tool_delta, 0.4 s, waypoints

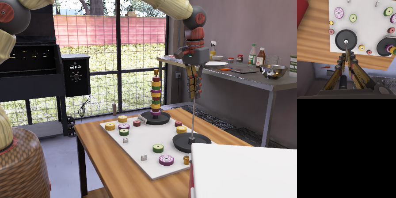R 185 252 929, 10 99 9, -61 -1 79, 6. Camera 487, 0 29 96, 100 -1 0

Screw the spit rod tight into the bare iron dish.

R504495499514501603499
